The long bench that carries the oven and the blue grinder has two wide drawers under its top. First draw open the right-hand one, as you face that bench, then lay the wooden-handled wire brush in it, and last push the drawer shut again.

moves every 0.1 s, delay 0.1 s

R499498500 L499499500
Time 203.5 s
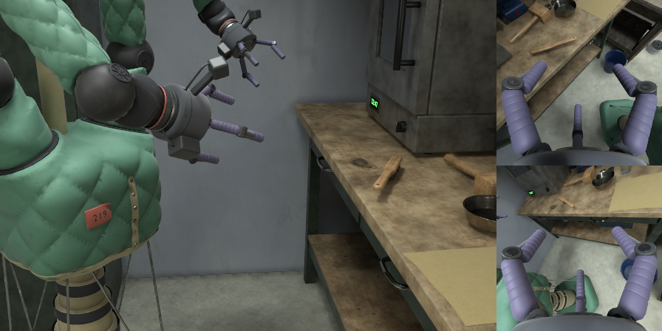C520 R496564460569541560568492427102e393487457 L512565606561556444458464417102e439465596

R501500501 L501500500
R504502502500500499500 L503502500499500502500
R514509505500501496500 L513508499498501506500
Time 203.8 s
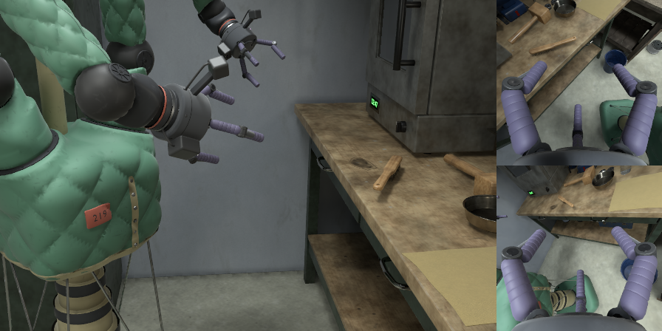C520 R496565460569541560568492427102e393487457 L512566606561556444458464417102e440465597

R526516509500502493500 L525516498497501511500
R539525514499503490500 L538525496496501515500
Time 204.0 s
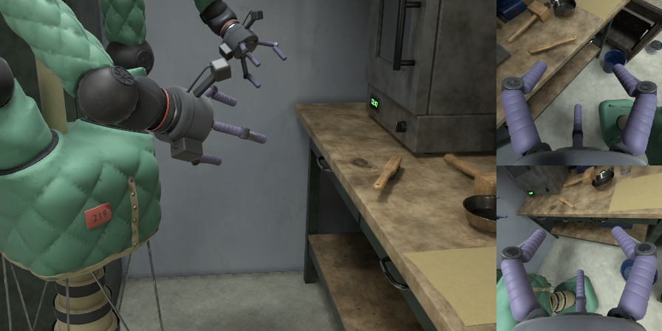C520 R499566461570539560568490427102e396489456 L515567606559558443459461418102e442466600

R547532518499504489500 L547532495497501518460
R550537520498505489500 L552535492498500519460
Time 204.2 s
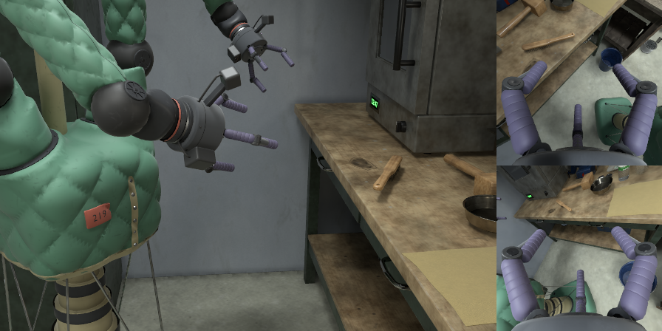C520 R506571463573535559566486426102e402494455 L521572605553561441462455419102e448468607

R550540521498506489500 L554536490499499518460
R548541522498507490500 L555536488501498516500
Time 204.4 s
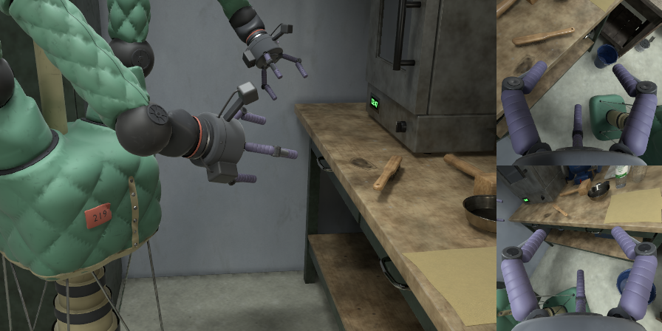C520 R515577467576531557563482425102e410500455 L531578604545566440467450420102e457472612

R546543523498507491500 L555535486502498514460
R544544524497507493500 L554535483502497513467
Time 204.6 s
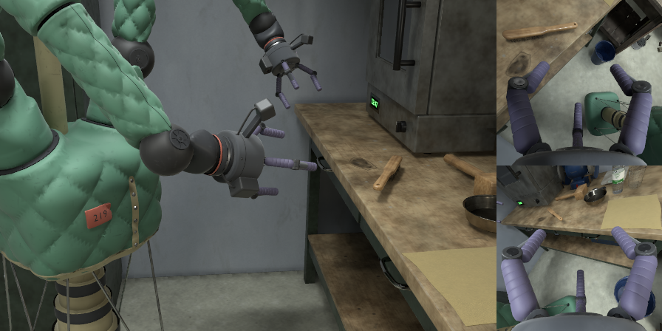C520 R523585471580528554560477423102e417507455 L540584602538571441473447420082e465477616

R542546525497507494460 L554534480503497511500
R540547526496508495460 L553534478504496509500
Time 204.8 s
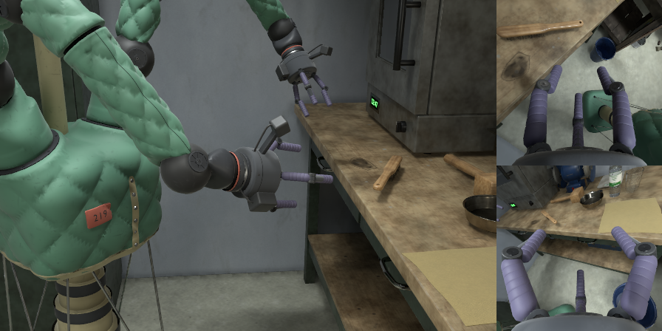C520 R531592475583525550556474421102e424514457 L549591599533574442478446419057e474482617

R538548527496508496460 L553533476504496508500
R536549528496508497500 L552532474504495507500
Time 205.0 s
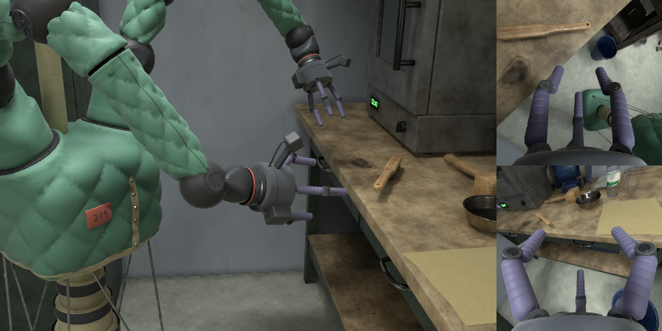C520 R538600479585524546552471420101e430521460 L559597595530577444482447417057e483488617

R534550529496507499460 L552531472504495505500
R531551530495507500471 L548530470504495504500
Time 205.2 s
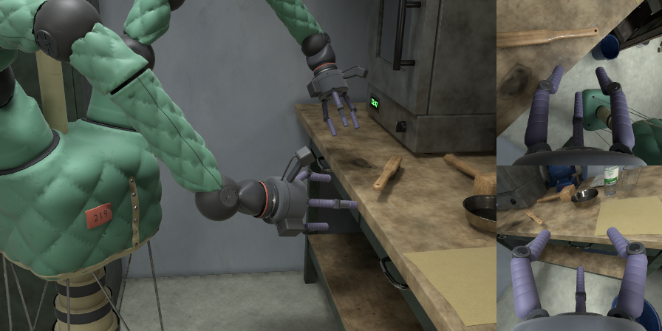C520 R544609484587524542548468418074e436529464 L568602591528580446487448416057e490494615

R529552531495507500500 L544527471503495502500
R526554532495507501500 L533520476503495501500
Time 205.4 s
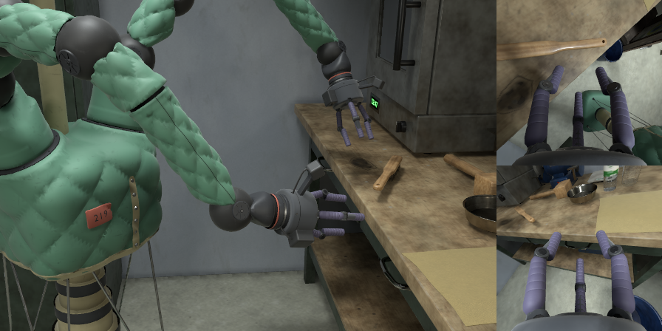C520 R550618489589525539545466418059e441537469 L576608586527582449490449414057e497499612

R524554533494506502500 L521512484
R521555534494506503500 L511505492
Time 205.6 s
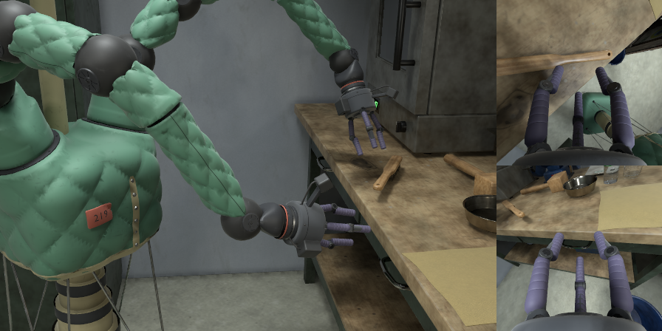C520 R555627494590527535543464417054e445545474 L582612582527583451493451413057e500503610

R519555534494505504500
R516554533494505505500
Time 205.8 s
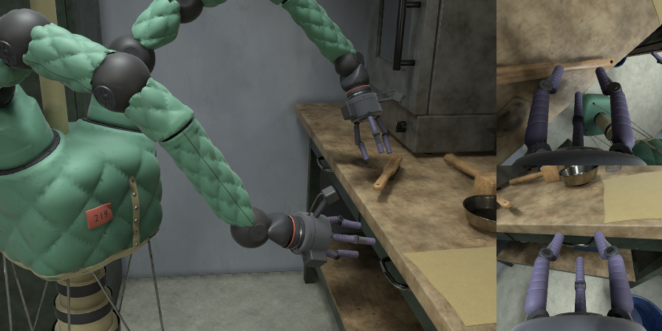C520 R559637500590529531541462417054e449553480 L584613581528583452494451413057e501503610

R513551531494504505500
R508540525495503505500
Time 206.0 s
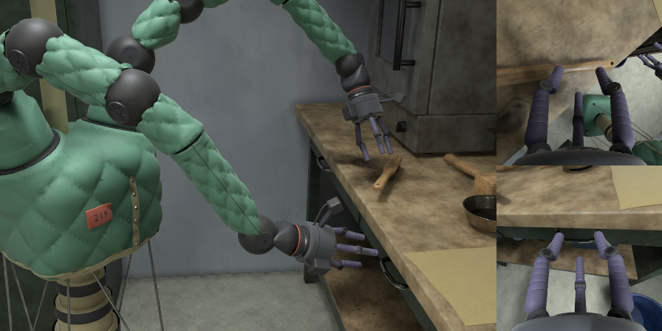C520 R562646505590533528540461417054e451560486 L584613581528583452494451413057e501504610

R505526517
R502512508
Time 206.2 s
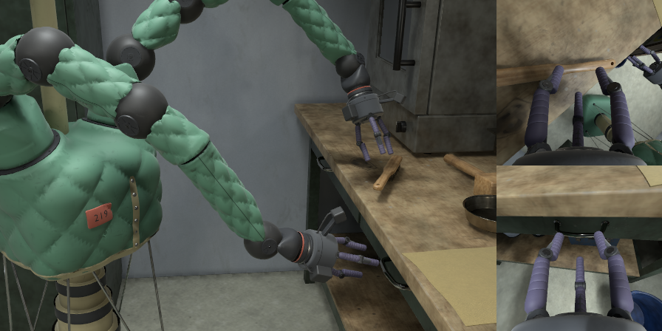C520 R563653510589536526540459418054e452565489 L584613581528583452494451413057e501504610

R500505503
hold
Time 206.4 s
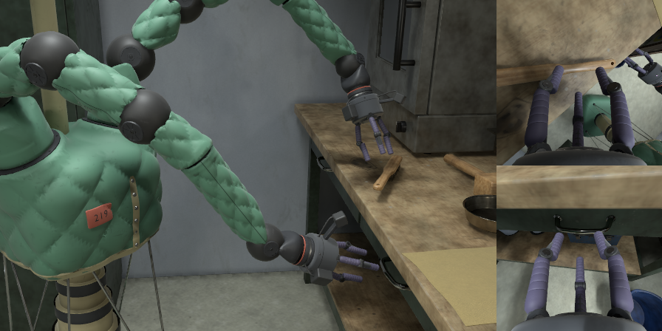C520 R564655511589537525540459418054e452566490 L584613581528583452494451413057e501503610

hold
hold
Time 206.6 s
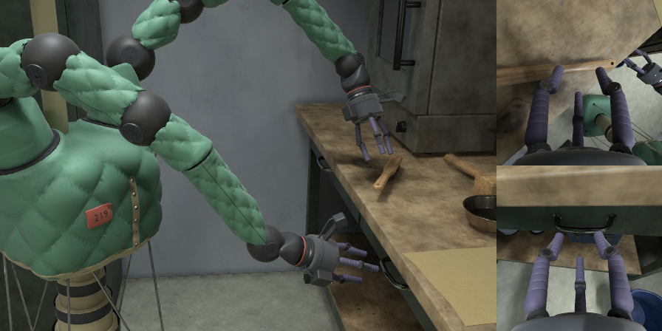C520 R564656511589537525540459418054e452566490 L584613581528583452494451413057e501503610

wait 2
R498496500 L498497500
L497496500
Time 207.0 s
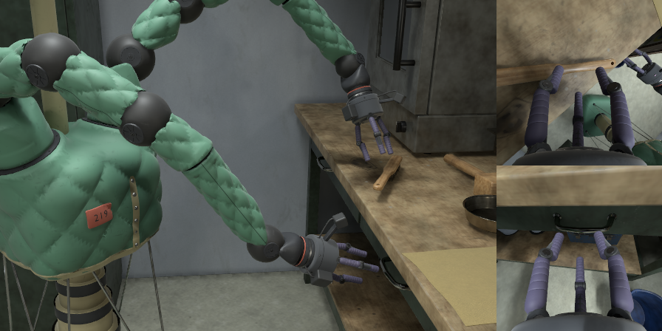C520 R564656511589537525540459418054e452566490 L584613581528583452494451413057e501503610

R498496500
hold
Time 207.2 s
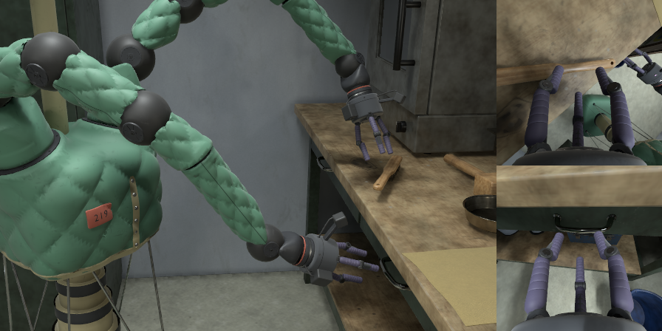C520 R564655511589537525540459418054e452566490 L584613581528583452494451413057e501503610

hold
R501499501 L500500498
R505500502 L501504496
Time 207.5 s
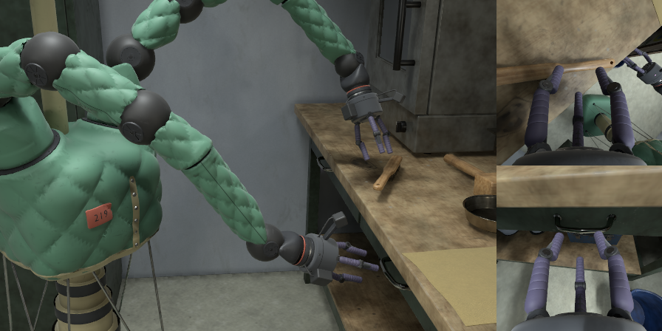C520 R564655511589537525540459418054e452566490 L584613581528583452494451413057e501503610

R514504504 L503512491
R523507506 L505519486
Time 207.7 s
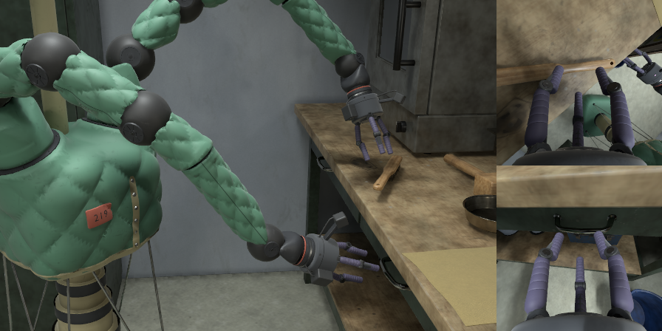C520 R565656511589537525540459418054e453568491 L584614580528583452494451413057e502504609

R528509507 L507525482
R529509508 L508527481
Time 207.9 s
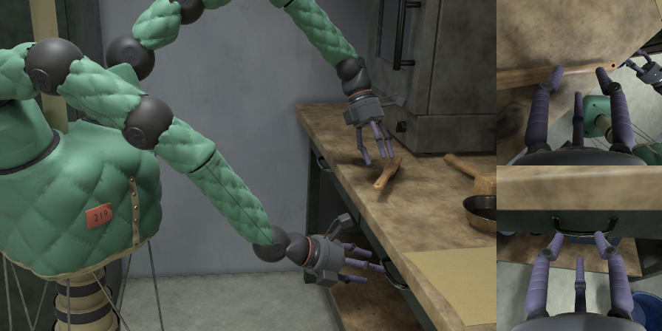C520 R569658512589537525540459418054e454573494 L585617578528583452494451413057e504508608

R525507507 L507524483
R519505505 L505519487
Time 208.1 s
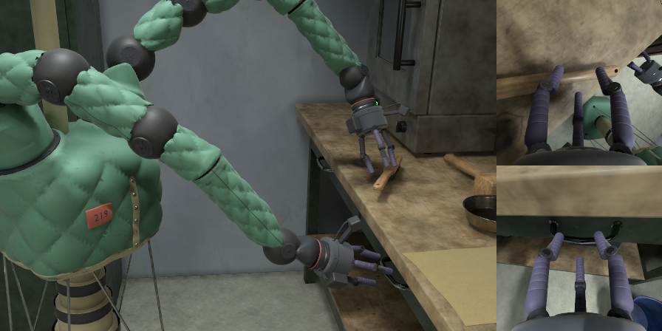C520 R574659514589537525540459418054e456578497 L587622574528583452494451413057e507512607

R511502503 L503511492
R505499501500501500460 L500505495500500500460
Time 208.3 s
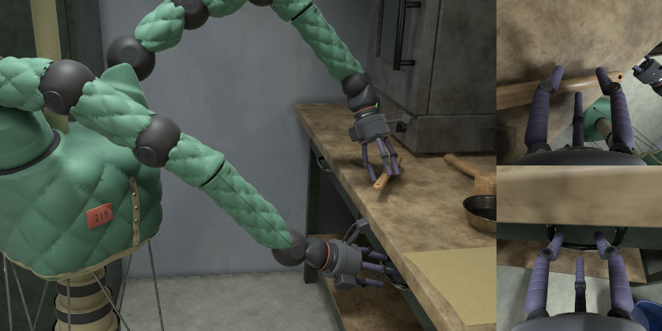C520 R578661515589537525540459418054e456582499 L588626572528583452494451413057e508514606

R500498501500501500460 L499501497500500500460
R499497500500501500460 L499499498500500500460
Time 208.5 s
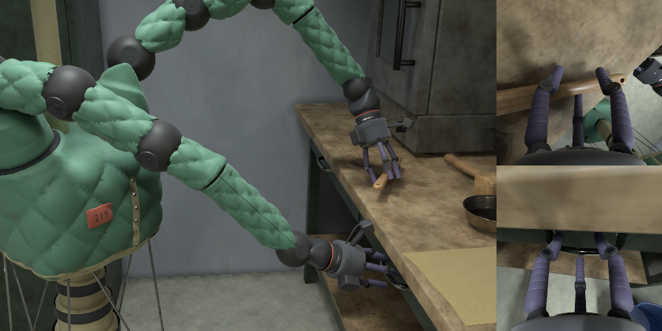C520 R579661515589538525540459418054e456582499 L588627572528583452494451413057e508514606

L499499499
R499498500500500499460 L499498500500500500460
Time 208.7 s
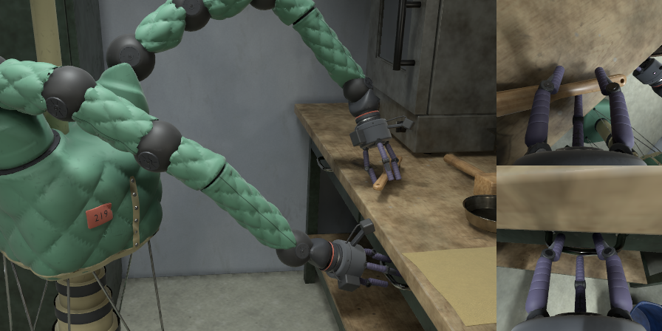C520 R579661515589538524540459418034e456582499 L588627571528583452494451413042e509515605

R498499500500500500474 L499498500500500500467
hold
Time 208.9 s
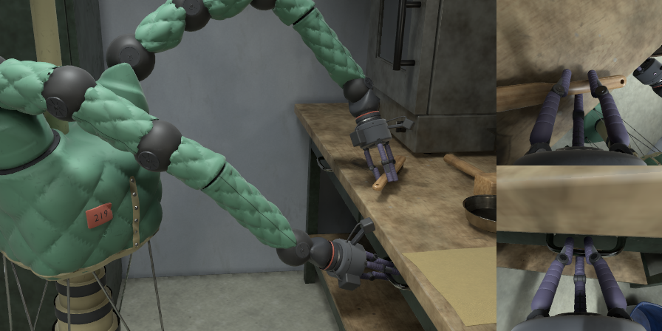C520 R579661515590537525539459418019e456583499 L588627571528583452494451413031e509515605

hold
hold
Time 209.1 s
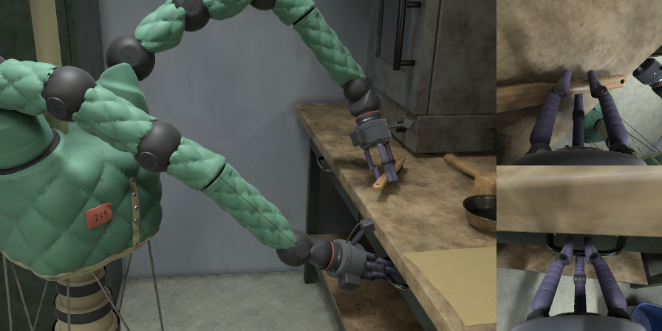C520 R579661515590537525539460417019e456583499 L589627571528583452494451413030e509515605

hold
R496500499 L498496500
R493500499 L498491500
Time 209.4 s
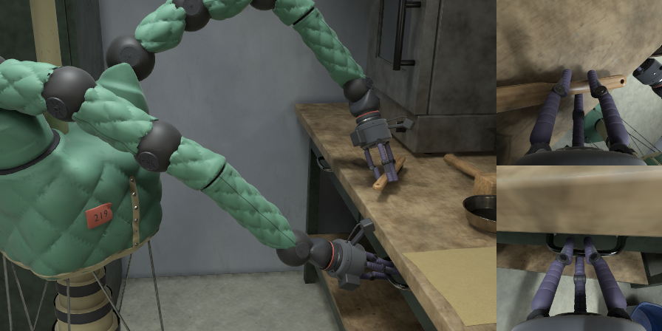C520 R579661515590537525540460417019e456582499 L589627571528583452494451413030e509515605

R485500498 L498481500
R474500497 L498471499
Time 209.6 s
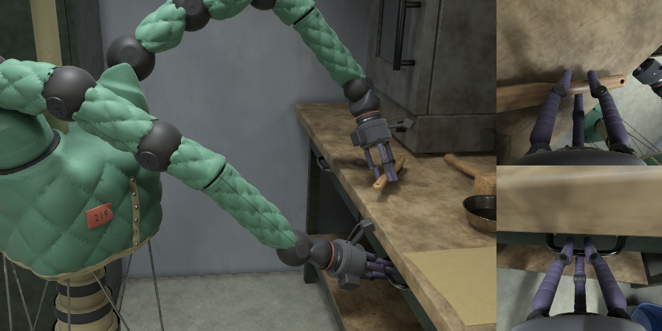C520 R579661515590537525539460417019e456581499 L589626571528583451494451413030e508513606

R458500496 L496465497
R445500495 L493464493
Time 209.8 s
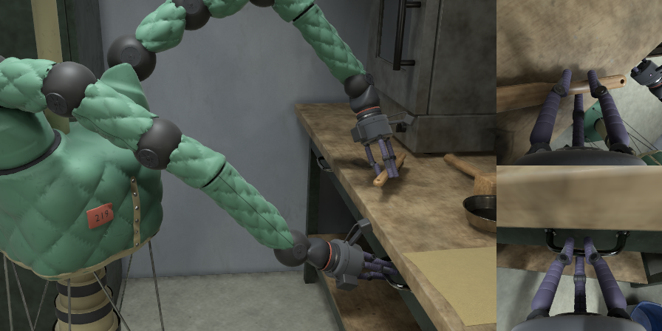C520 R576661515590537524539459417019e455577497 L589622571528583451494451413030e506509605

R438500494 L487471484
R438500494e484469477 L482480475
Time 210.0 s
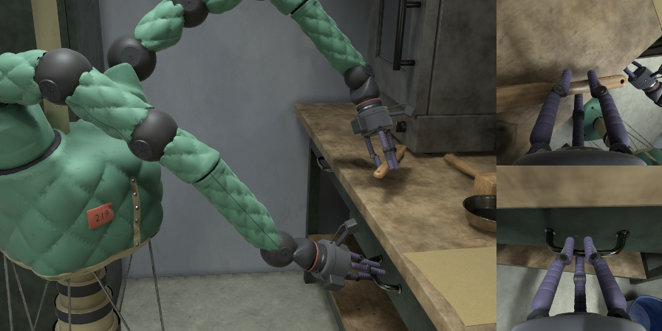C520 R565661514590537524539459417019e451571493 L588616570528583452494451413030e504505605

R438500494 L476491464
R437500493 L471497457
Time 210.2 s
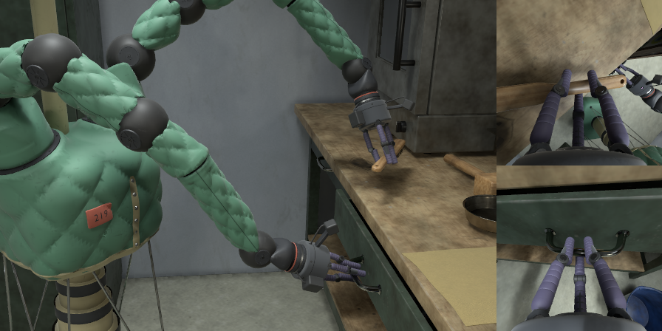C520 R555661513590537524539459417019e448566489 L584613565528583452494451413030e502502603

R436500493 L466500451500499499500
R435500493 L465500449
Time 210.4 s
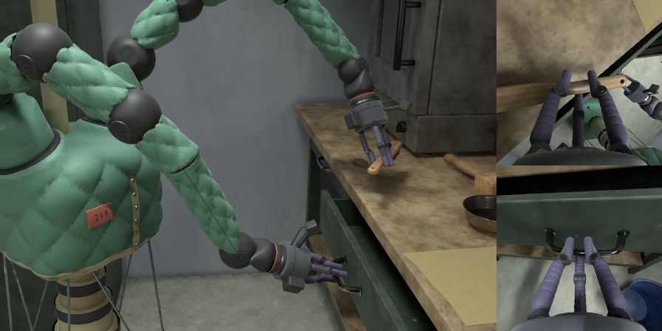C520 R545661512590537524539459417019e445562485 L580613558528583452494451413030e501500600

R435500493 L464501448
R435500493 L464502448
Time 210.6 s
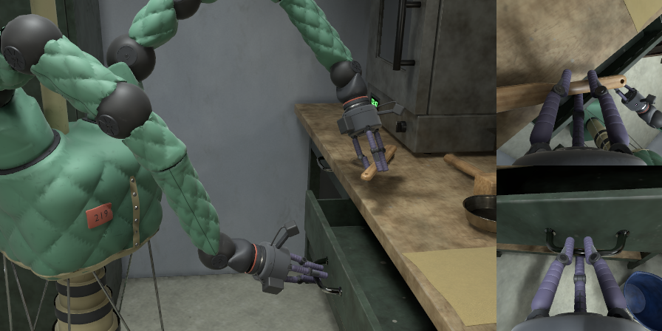C520 R534661511590537524539459417019e441559481 L574614549529583452495451413030e499498597

R436500494 L464502448
R437500494 L464502448500499500500
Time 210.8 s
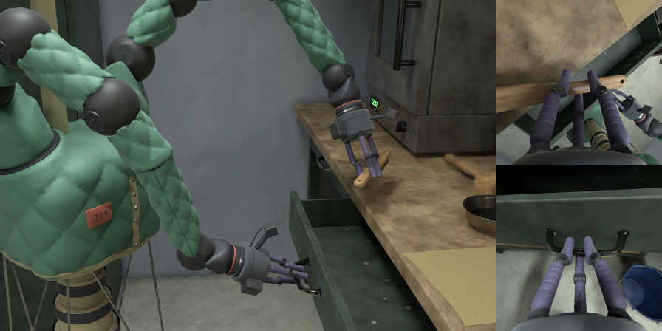C520 R523661510590537524539460417019e437557477 L568614540529583452495451413030e498497593

R442500494 L464501448
R449500495 L464501448
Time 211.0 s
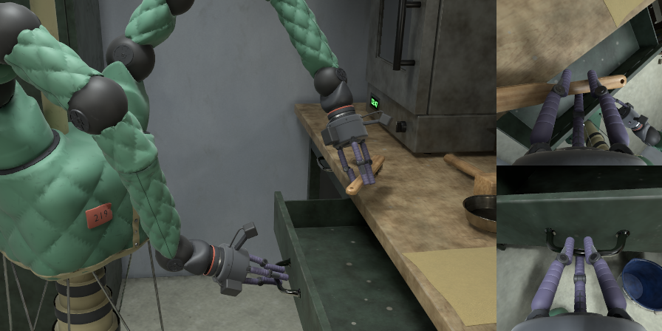C520 R513661509590537525539460417019e432556473 L563615531529583452495451413030e497496589

R461500496 L464502448
R473500497 L466502450500499500500
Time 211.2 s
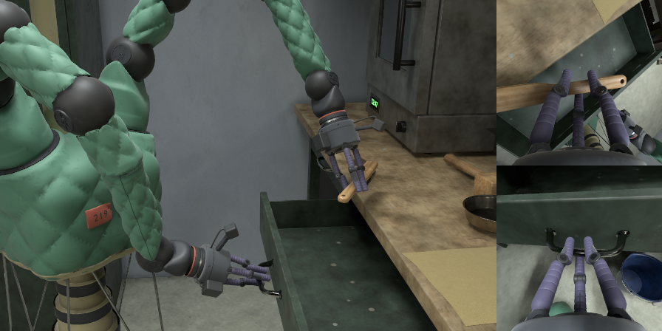C520 R504661508590537525539460417019e428556470 L557616522529583452496451413030e495496584

R485500498 L469502455
R492500498 L474501463
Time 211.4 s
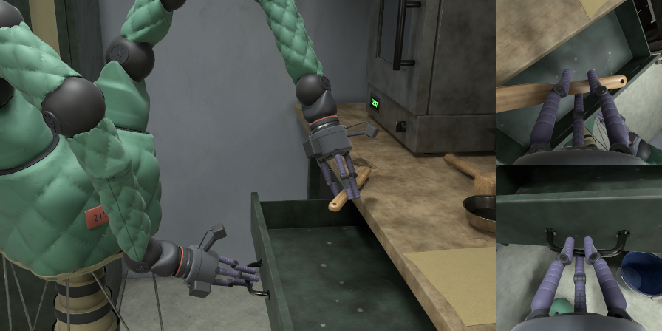C520 R500661508590537525539460417019e427556469 L551616514529583452496451413030e494497580

L482500475
L489499485
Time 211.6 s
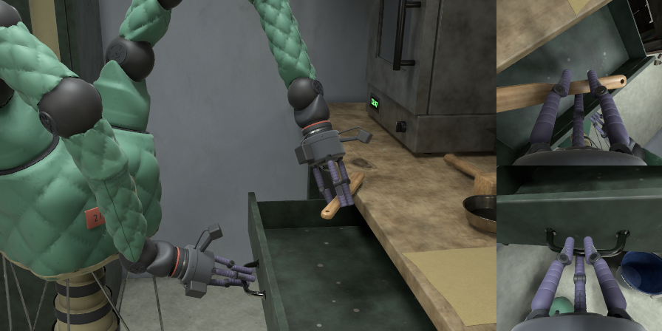C520 R500661508590537525539460417019e427556469 L547617508529583452497451413030e492498577

R497500499 L494498493
hold
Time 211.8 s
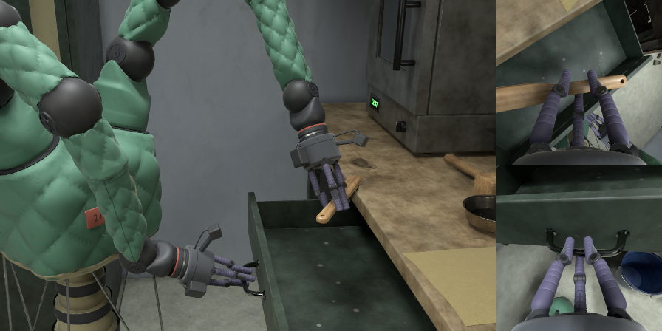C520 R500661508590537525539460417019e427556469 L546617506529583452497451413030e492498576

hold
hold
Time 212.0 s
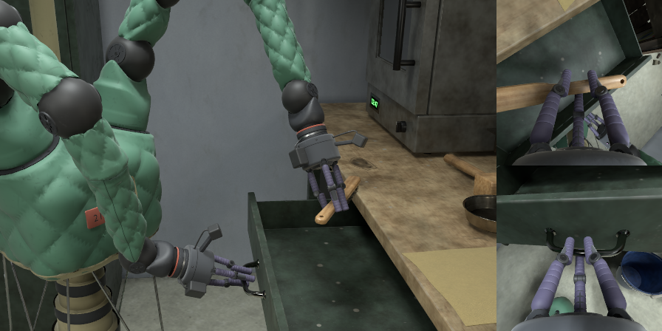C520 R500661508590537525539460417019e427556469 L546617505529583452497451413030e491498576

L498501500
L498506500
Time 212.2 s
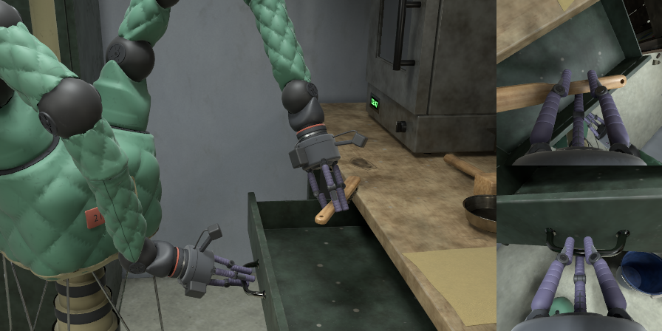C520 R500661508590537525539460417019e427556469 L546617505529583452497451413030e491498576

L498519500
L498532500
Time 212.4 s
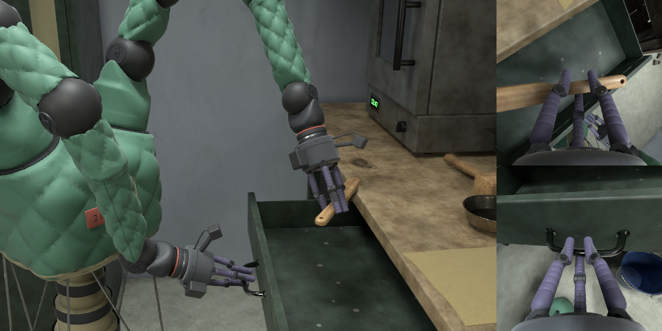C520 R500661508590537525539460417019e427556469 L546619505529583452496451413030e491501576

L499544500
L499551501
